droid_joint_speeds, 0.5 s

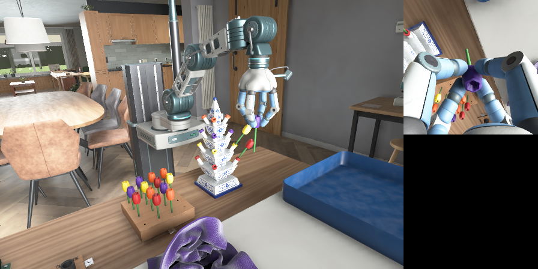R joints 3 -4 38 46 -4 98 73, 690 5 1089, -2 -1 -100, 38 -93 0, 20, tips 0 -19 156, 21 0 157, 0 20 156, -18 0 157. Torso joints 584. Base. Camera 1204 -551 1306, -78 53 -32, 57 82 -5

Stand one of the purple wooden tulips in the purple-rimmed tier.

[-0.13, -0.16, -0.17, 0.16, -0.47, 0.28, 0.10, 0.97, 0.000, 0.000, 0.000, 0.000, 0.000, 0.000, 0.000, 0.000, 0.000, 0.000, 0.000, 0.000, -0.002, 0.000, 0.000, 0.000]
